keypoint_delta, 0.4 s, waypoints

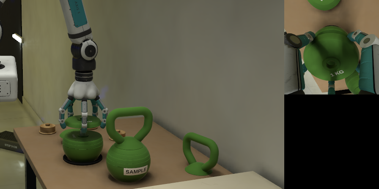R -182 476 1546, 0 100 -1, 71 0 -70, 120, tips 0 -69 147, 64 -21 147, 40 54 147, -40 54 147, -64 -22 147. Base. Camera 605, 1 23 97, 100 -4 0

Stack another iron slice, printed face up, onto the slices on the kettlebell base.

R500527500511499490490499511t500511500i479508499m488484499r513482499l522508499
